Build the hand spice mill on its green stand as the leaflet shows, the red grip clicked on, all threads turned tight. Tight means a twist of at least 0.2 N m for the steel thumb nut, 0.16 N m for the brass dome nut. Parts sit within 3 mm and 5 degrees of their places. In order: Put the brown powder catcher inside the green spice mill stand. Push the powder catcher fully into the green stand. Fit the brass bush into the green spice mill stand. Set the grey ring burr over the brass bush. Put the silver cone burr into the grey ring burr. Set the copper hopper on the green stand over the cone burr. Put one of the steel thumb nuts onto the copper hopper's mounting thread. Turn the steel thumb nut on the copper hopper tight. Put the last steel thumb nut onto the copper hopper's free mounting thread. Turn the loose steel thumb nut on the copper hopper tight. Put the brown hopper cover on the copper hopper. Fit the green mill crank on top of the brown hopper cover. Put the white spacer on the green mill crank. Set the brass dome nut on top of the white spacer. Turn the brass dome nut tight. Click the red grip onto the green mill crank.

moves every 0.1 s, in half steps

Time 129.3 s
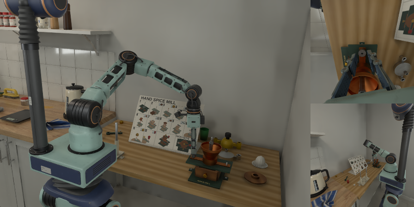C516 R552639540507600497515502599033e468541568

R499422502e482472492
R487430513499490502500e473470493
R469444526497480501500
R443462547495464503500
R421474569494450504500
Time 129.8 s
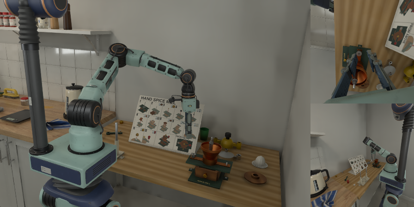C516 R543621548506600497495504600033e457533567

R409482580494442504500
R406488583494436504500
R406492583494436506500e411480494
R403496584494438506500
R405496585494438506500
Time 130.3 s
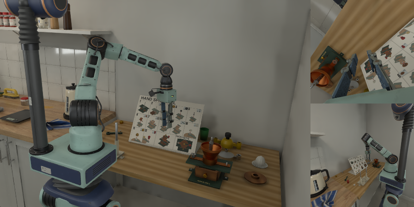C516 R517618571505600494439508579033e431525566

R405496585494436506503
R404498589496434507500
R405500587496436507504
R406500587495436509500
R408500590495434509500e468504494
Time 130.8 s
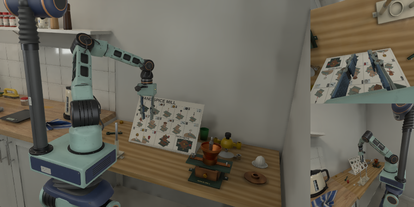C516 R491618595504600491404506528038e416522561

R410502591495432509500e473508500
R408502594497430510504e480510504
R415504594497430510500
R420508598498428508500
R428512605499424508500
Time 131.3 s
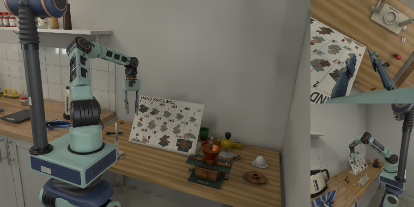C516 R468619622504599489408499460042e411526563

R434516611499416510504
R450522614499410508500
R468530618502408507500
R488540616504404506500
R507550614510398503500
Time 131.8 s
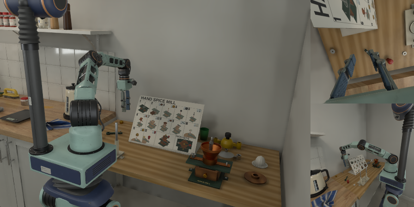C516 R458627654507599492474494404046e421543576

R529556604513400498500e549576537
R543560594517402493500
R554568587517400487500
R562574581518402483500
R562576568519414481500
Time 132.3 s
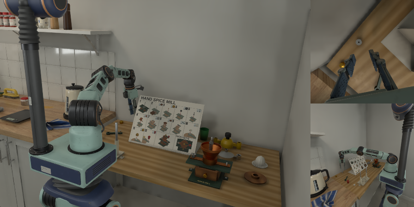C516 R470645677514598514562502422046e434562584

R554572553517432480500
R536558533512456483500
R522544516508478490500
R511522506504492495500
R506508500
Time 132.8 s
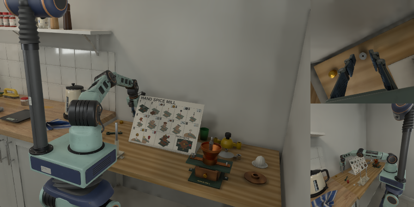C516 R476657684518595525583500444046e437568585

hold
hold
R500512500
R500526500
R500530500
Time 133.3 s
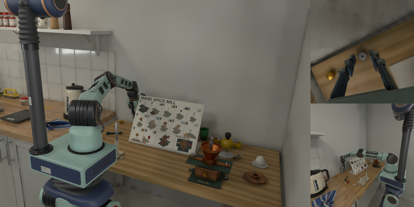C516 R476660684518595525582500443046e437570585

R499522502
R500512500
hold
hold
R500498500500500500460
R500500500500500500460
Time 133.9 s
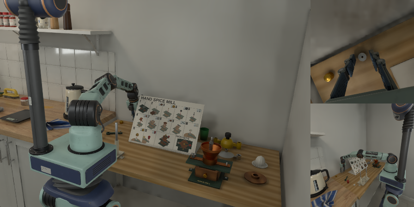C516 R476663684518595525582500443045e438572585

R500500500500500500460
R500500500500500500462
hold
hold
hold
hold
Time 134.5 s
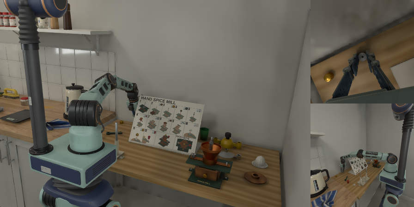C516 R476663684518595525582500443025e438572585

R500478500500498500500
R496452499499496502500
R487428494497492503500
R482410490494486504500
R471392484492476506500
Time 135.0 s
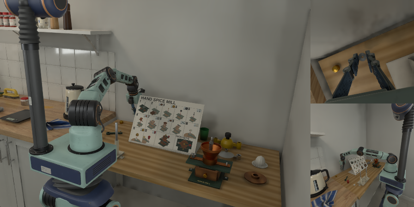C516 R474648683514596525586500449025e437562584

R469382477489470507500
R469378471489466509500e508446482
R475378467491464510500
R482374458491462508500
R494380448494464506500
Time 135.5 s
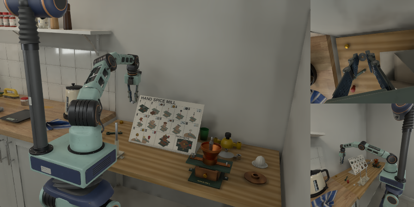C516 R467615674500598519598504478025e439544577

R510388438496464507500
R525396428496466505500
R547412421497472501500
R564426413500476500500
R577442411502480501500
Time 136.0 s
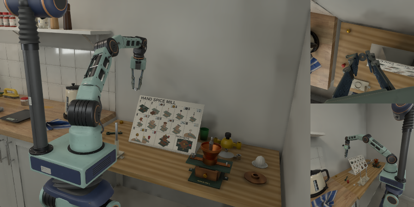C516 R475588654492598517600507507025e444523563

R588456411501482498500
R593470415501486498500
R594478417501490498500e526472460
R599484416501492496500
R602490418501494496500
